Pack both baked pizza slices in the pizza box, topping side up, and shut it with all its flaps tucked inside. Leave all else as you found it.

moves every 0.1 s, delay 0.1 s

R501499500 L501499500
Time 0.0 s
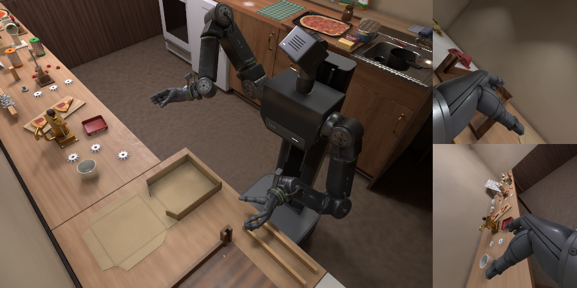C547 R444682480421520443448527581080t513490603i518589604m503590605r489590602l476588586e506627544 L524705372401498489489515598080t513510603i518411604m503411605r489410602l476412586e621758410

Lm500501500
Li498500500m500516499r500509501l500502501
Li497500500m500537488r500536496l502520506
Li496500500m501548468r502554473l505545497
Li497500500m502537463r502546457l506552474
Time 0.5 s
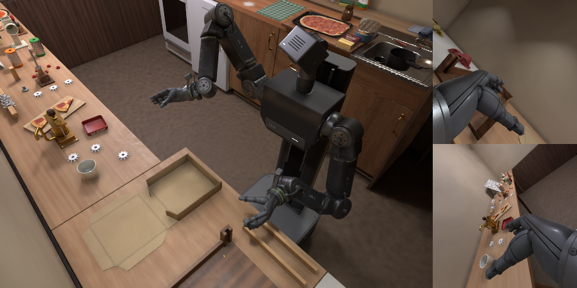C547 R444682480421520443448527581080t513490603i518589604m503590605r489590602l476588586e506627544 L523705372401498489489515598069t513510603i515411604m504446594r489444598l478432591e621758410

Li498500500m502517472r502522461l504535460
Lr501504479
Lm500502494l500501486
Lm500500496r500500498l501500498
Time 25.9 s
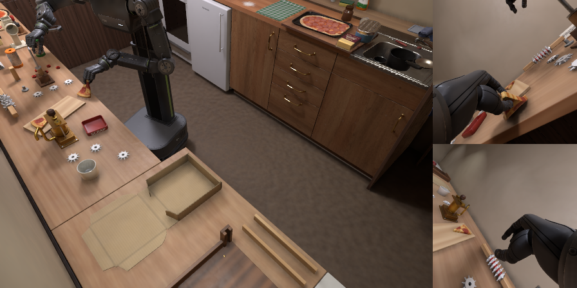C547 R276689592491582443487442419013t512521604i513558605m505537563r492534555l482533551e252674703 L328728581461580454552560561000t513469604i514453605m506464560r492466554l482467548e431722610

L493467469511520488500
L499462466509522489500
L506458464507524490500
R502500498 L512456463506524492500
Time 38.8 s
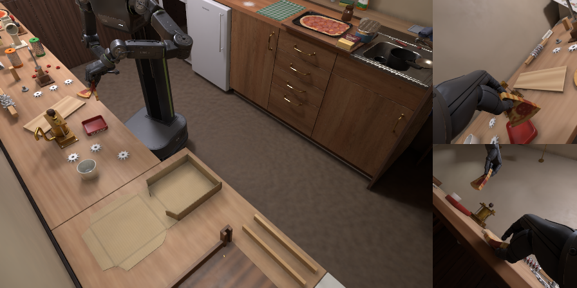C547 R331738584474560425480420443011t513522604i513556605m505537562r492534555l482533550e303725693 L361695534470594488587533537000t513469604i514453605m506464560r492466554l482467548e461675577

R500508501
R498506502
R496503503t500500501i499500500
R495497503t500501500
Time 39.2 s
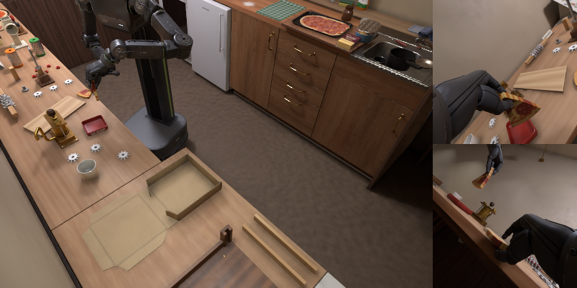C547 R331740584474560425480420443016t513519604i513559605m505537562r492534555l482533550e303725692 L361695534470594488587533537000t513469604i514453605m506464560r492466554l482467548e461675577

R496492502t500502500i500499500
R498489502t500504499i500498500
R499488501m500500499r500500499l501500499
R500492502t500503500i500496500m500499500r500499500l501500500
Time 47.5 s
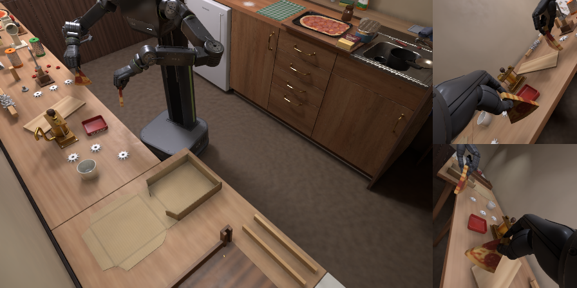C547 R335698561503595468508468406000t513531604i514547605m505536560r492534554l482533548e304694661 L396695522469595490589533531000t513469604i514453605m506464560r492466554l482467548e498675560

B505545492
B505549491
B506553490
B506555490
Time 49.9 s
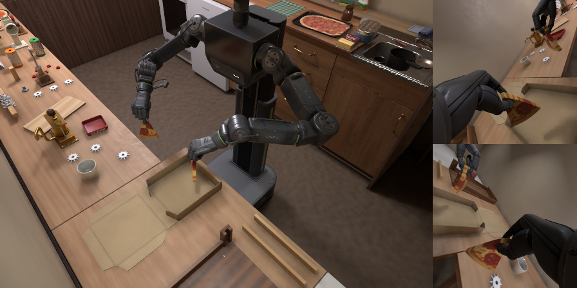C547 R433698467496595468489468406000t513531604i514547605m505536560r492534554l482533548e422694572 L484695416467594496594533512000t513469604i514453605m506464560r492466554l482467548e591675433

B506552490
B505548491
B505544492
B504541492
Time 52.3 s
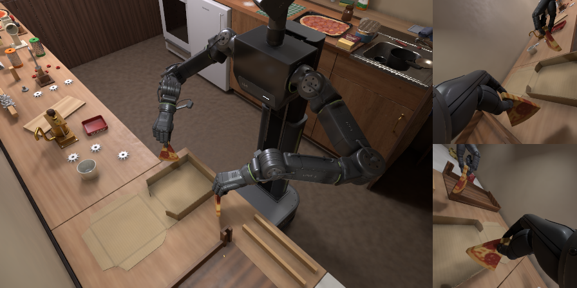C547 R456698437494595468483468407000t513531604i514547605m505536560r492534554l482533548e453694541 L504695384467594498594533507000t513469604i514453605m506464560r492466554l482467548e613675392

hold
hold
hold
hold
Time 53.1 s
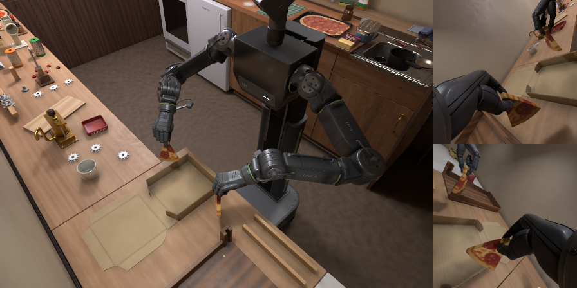C547 R456698437494595468483468407000t513531604i514547605m505536560r492534554l482533548e453694541 L504695384467594498594533507000t513469604i514453605m506464560r492466554l482467548e613675392

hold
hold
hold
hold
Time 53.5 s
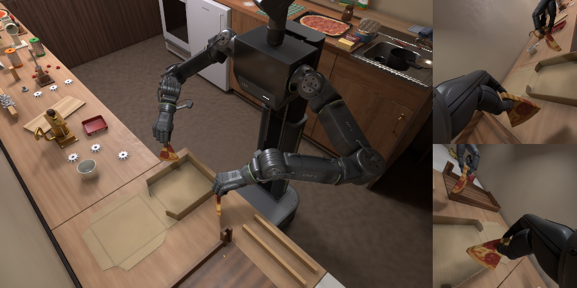C547 R456698437494595468483468407000t513531604i514547605m505536560r492534554l482533548e453694541 L504695384467594498594533507000t513469604i514453605m506464560r492466554l482467548e613675392

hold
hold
R499505491501510499500
R498511479503520499500
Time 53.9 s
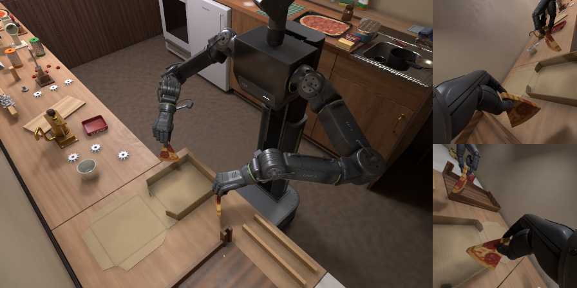C547 R456698437494595469481468407000t513531604i514547605m505536560r492534554l482533548e453695540 L504695384467594498594533507000t513469604i514453605m506464560r492466554l482467548e613675392

R497517467504530498500e511512450
R497520460505535498500e508502442
R497523460505536498500e502488443
R498527465504533498500e490467450
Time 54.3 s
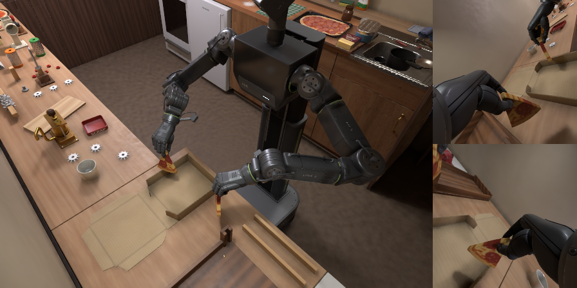C547 R455705426488597477451474417000t513531604i514547605m505536560r492534554l482533548e456696524 L504695384467595498594533507000t513469604i514453605m506464560r492466554l482467548e613675392

R497533477503523499500e489470467
R497537489502514500500e494483484
R501538500499506502500
R506536508495502505500
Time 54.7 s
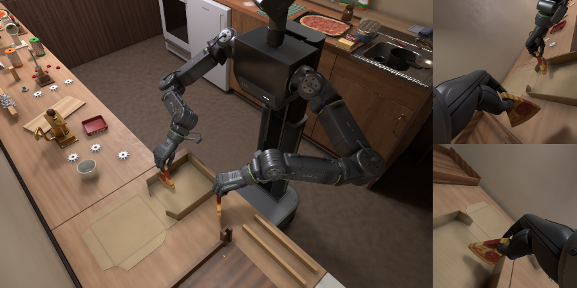C547 R454716420484597483435477428000t513531604i514547605m505536560r492534554l482533548e454690517 L504695384467594498594533507000t513469604i514453605m506464560r492466554l482467548e613675392

R513532515490500510500
R519527520486500513500
R522523523485500514500
R523521524485500512500
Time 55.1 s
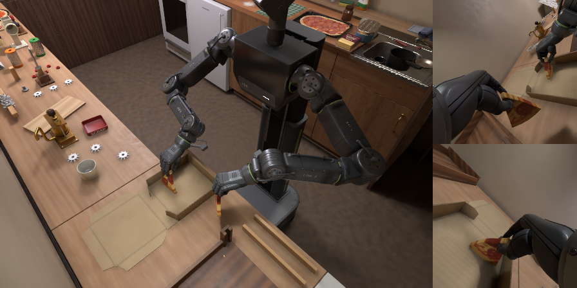C547 R458725425473592471438461432000t513531604i514547605m505536560r492534554l482533548e457698525 L504695384467594498594533507000t513469604i514453605m506464560r492466554l482467548e613675392

R522520522489499509500
R520520519494499504500
R515517515500500500500t500498500i500502500
R511514512505500495500t499493501i499507501m500500501r500500501l500500501
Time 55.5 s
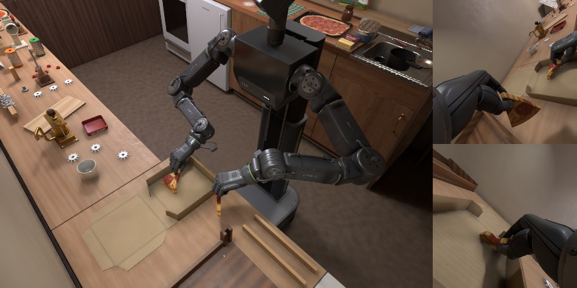C547 R464731431467587463441451436000t513531604i514547605m505536560r492534554l482533548e461704531 L504695384467594498594533507000t513469604i514453605m506464560r492466554l482467548e613675392

R509510511510500491500t500491501i499510501m500500502r500500502
R510507511512500489500t500492501l500500502
R512500513511500490500t500495500
R514491512508500493500e504505500
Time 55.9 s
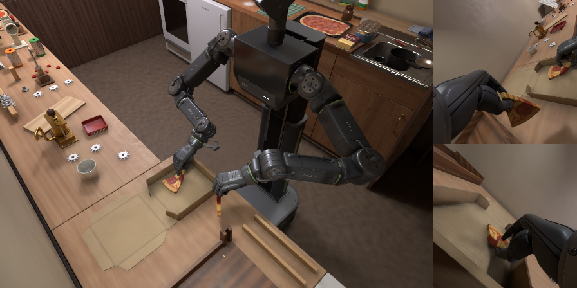C547 R468734434476593473437464431012t513522605i513557606m505536562r492534555l482533550e461703531 L504695384467594498594533507000t513469604i514453605m506464560r492466554l482467548e613675392

R510475508502500498500e530528506
R504461504497500503500e547541506
R495455499492500508500e550540504
R488457496489501511500e540530499
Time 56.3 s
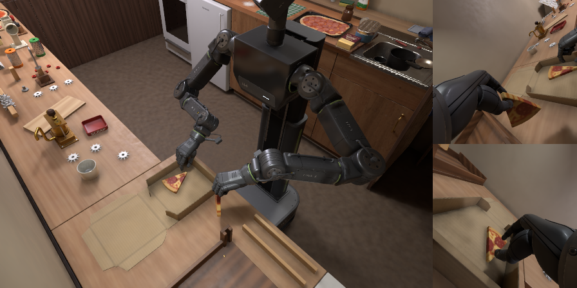C547 R470724435476593473438464431013t513521604i513557606m505536562r492534556l482533550e471713533 L504695384467594498594533507000t513469604i514453605m506464560r492466554l482467548e613675392

R488469495491501510500e526518497
hold
R496491499497501503500
hold
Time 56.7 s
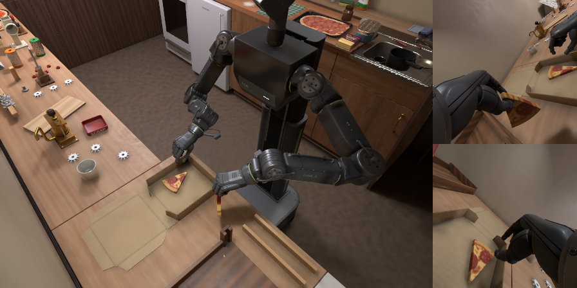C547 R467717433469589466441454434013t513521604i513557606m505536562r492534556l482533550e477717532 L504695384467594498594533507000t513469604i514453605m506464560r492466554l482467548e613675392

hold
hold
hold
hold
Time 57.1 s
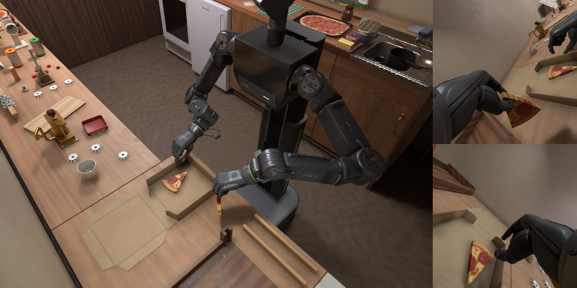C547 R467716433469588466440453435013t513521604i513557606m505536562r492534556l482533550e478717532 L504695384467594498594533507000t513469604i514453605m506464560r492466554l482467548e613675392

hold
R499499501
hold
hold
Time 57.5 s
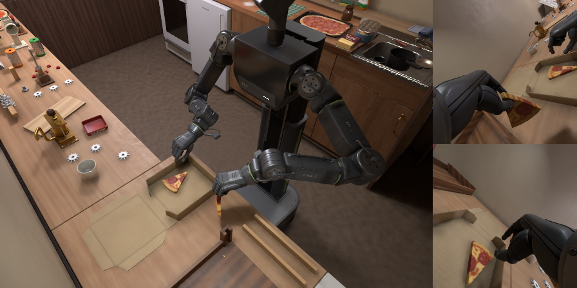C547 R467716433469588465440453435013t513521604i513557606m505536562r492534556l482533550e478717532 L504695384467594498594533507000t513469604i514453605m506464560r492466554l482467548e613675392

hold
hold
R488494509495504495500t500499500i500501500 L488503509500495499500
R475488517491507490500i500502500 L475508516500489498500
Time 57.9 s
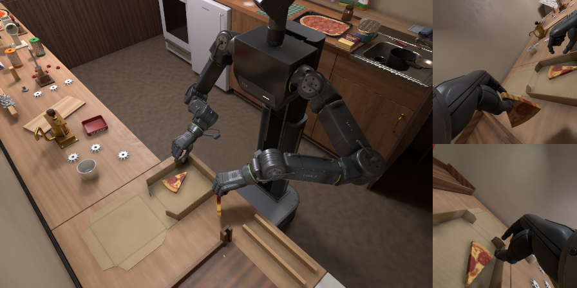C547 R466716433469588465440453435013t513521604i513557606m505536562r492534556l482533550e478717533 L503695384468595498594532507000t513469604i514453605m506464560r492466554l482467548e613675392

R462482526487511484500 L461512525501483497500
R454479531484513480500t500498500 L452513529501479497500
R450477534482515478500e491494528 L448514532500477497500
R448476535482516478500t500498500i500501499e491493527 L447514533500476498500
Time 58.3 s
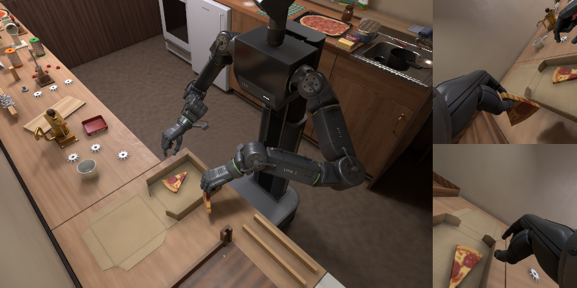C547 R456711440480588456426457448015t512520604i513559606m505536562r492534556l482533550e476716538 L492700390472596494593529523000t513469604i514453605m506464560r492466554l482467548e601683391

R448476535482516478500 L447514534500476498500
R449476534482515478500i500502500 L448515534500476497500e424517520
R456479530484513481500 L454521530501479497500e433510520
R465483525487511485500 L462527525500482497500
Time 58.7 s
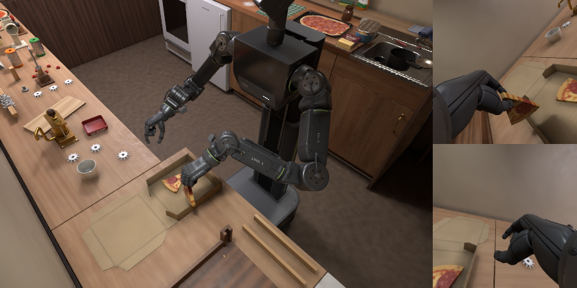C547 R438703451494580441408472471017t512519604i513561605m505536562r492534556l482533550e473714548 L474706401478597488584525549000t513469604i514453605m506464560r492466554l482467548e573694398

R479489516492507490500 L475534516501488497500
R490494508496504495500 L488537509
L501537507498498502500
R500498501 L511534510494500508500
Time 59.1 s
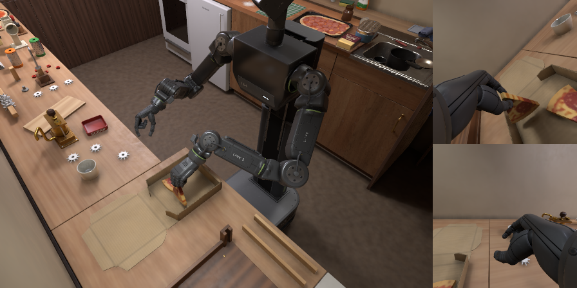C547 R432700454497577436405478479017t512518604i513561606m505536562r492534556l482533550e473713549 L468717405482597487579523557000t513469604i514453605m506464560r492466554l482467548e566698403

L519529514491500513500
L523524517489500516500
L525521519489500516500e538521512
L525520519490500515500e535518512
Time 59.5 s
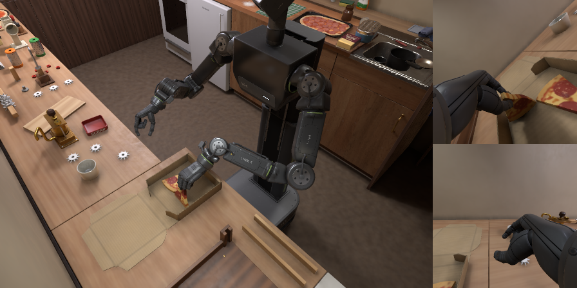C547 R432700454496577436405478479017t512518604i513561606m505536562r492534556l482533550e473713549 L472724408470593478575538554000t513469604i514453605m506464560r492466554l482467548e573703405

L523520518493500510500
L521519516
L516516512500500499500t500501500i500498500
L512514509504500494500t500506500i499493500m500500501r500500501l500500501
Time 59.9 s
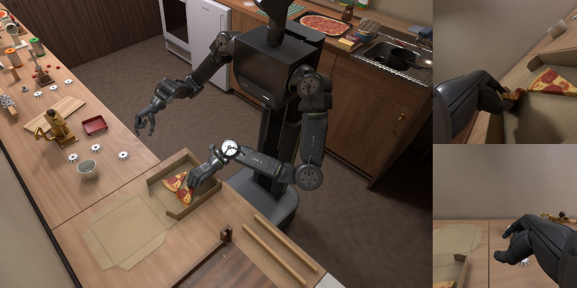C547 R432700454496577436405478479017t512518604i513561606m505536562r492534556l482533550e473713549 L479731414460587471571549551000t513469604i514453605m506464560r492466554l482467548e584709410

L511511509507500490500t500510500i499490500m500500502r500500502
L512507509509500487500i499491500
L514500511509501488500l500500501
L515490511506501491500
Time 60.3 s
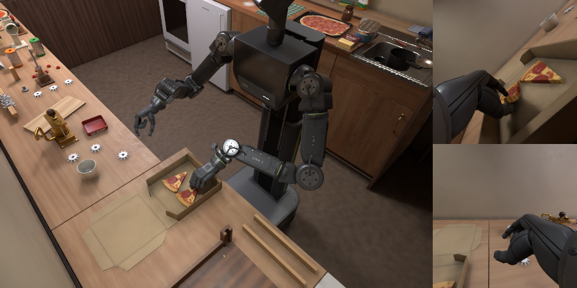C547 R432700454496577436405478479017t512518604i513561606m505536562r492534556l482533550e473713549 L483734417471593479575536555012t513478604i513443605m506464562r492466555l482467549e584709409

L511474508502500498500
L504460503497500504500e496491491
L496454496493500509500
L491456493491500512500
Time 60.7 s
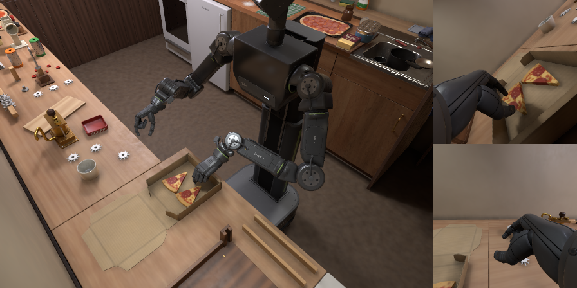C547 R432700454496577436405478479017t512518604i513561606m505536562r492534556l482533550e473713549 L485724418470593478575537554013t513479604i513442605m506464562r492466556l482467550e583707407

L492469493493500510500
L495482496
hold
hold
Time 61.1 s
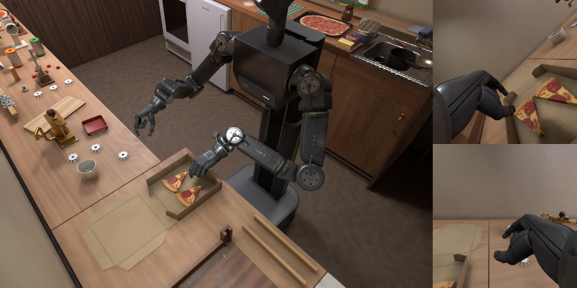C547 R432700454496577436405478479017t512518604i513561606m505536562r492534556l482533550e473713549 L482716416462589473572546552013t513479604i513442605m506464562r492466556l482467550e582706406

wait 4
R502499500
L500500501
hold
hold
hold
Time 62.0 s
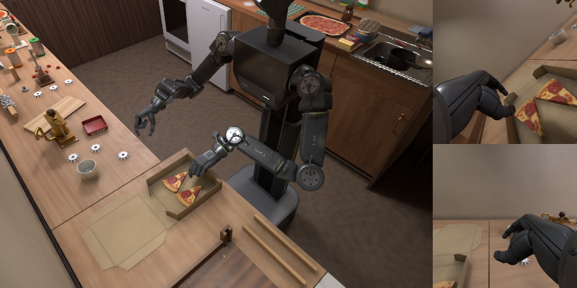C547 R432700454496577436405478479017t512518604i513561606m505536562r492534556l482533550e473713549 L482716416462588473572547552013t513479604i513442605m506464562r492466556l482467550e582706406

B501500500
B508502500
B521504500
B534507501
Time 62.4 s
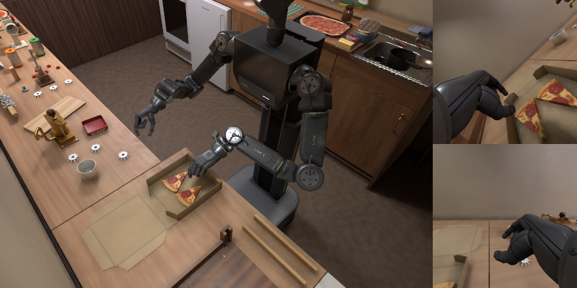C547 R431699452496576435405478479017t512518604i513561606m505536562r492534556l482533550e470713546 L481716414462588472572547551013t513479604i513442605m506464562r492466556l482467550e579706403

L498502496 B540508501
B538508501
B528505500
B514502500
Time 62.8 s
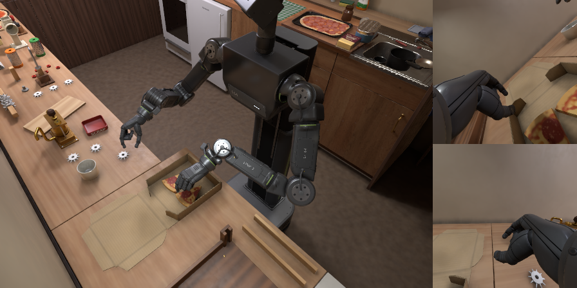C547 R420701437497577436405479479017t512518604i513561606m505536562r492534556l482533550e461713533 L470717399462589473572546552013t513479604i513442605m506464562r492466556l482467550e570706390

hold
hold
hold
hold
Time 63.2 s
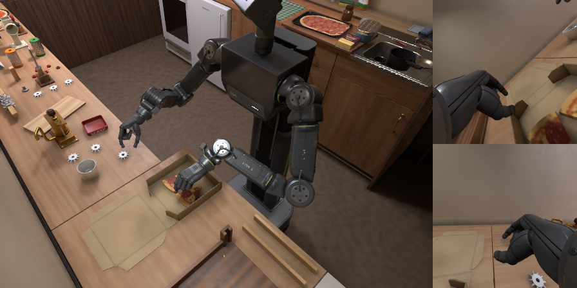C547 R421699439496576436405478479017t512518604i513561606m505536562r492534556l482533550e461713533 L471716401462588472572547552013t513479604i513442605m506464562r492466556l482467550e570706390

hold
hold
hold
hold
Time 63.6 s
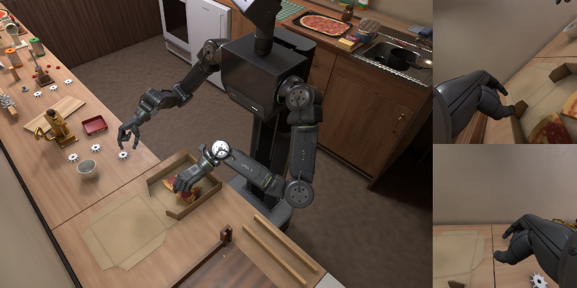C547 R420700438497577436405478479017t512518604i513561606m505536562r492534556l482533550e460713533 L470716400462588473572547552013t513479604i513442605m506464562r492466556l482467550e570706390

hold
hold
R498505492500505491500t500499500 L499501495496508497500t500501500i500499500
R495510485500510482500t500498500i500501500 L497501491492517494500t500502500i500498500
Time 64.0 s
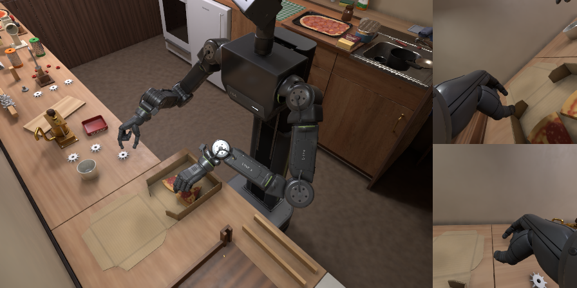C547 R420700437497577436404480480017t512518604i513561606m505536562r492534556l482533550e460713532 L470716400462588473573547550013t513479604i513442605m506464562r492466556l482467550e570705390

R494514474499515472500e476484471 L495502485488526491500
R492517468499518467500e451459482 L494503481485531490500t500503500i500497500
R490520468499520464500i500501500e441444488 L494503480484535489500
R487522471500522462500t500499500i500501500e448445484 L493503480483536488500t500503500i500497500
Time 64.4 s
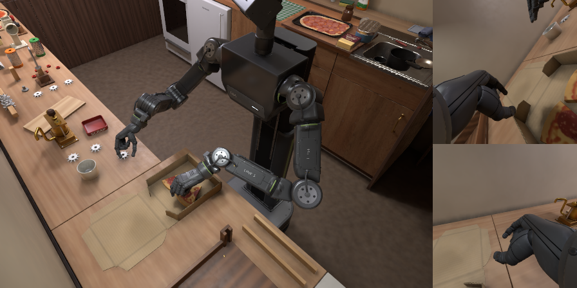C547 R419705427511575434401511496020t512517604i513562606m505536562r492534556l482533550e450705524 L468718394463588471588543519017t513482604i513439605m506464562r492466556l482467550e574696381

R486523473500523461500e463455475 L494503480483537488500
R488523472500523461500e476466467 L494503479483537488500t500503500i500498500
R491524469500523461500e485474461 L494502478484537488500
R494525466500523462500e490476457 L494502478484536488500t500503500i500498500
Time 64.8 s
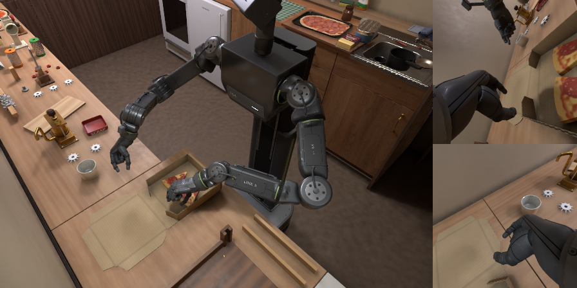C547 R415713418525567430416551519021t512516604i513563606m505536562r492534556l482533550e440693515 L466720388464588469592529475021t513484604i513437605m506464562r492466556l482467550e574681373

R496526464501523462500e493475455 L494503479484536488500
R498527464501523462500e496474454 L494504480484535488500t500502500i500498500
R498527464501523462500e500474451 L494506481484533489500
R498527466500522464500e505476450 L494509483486528491500
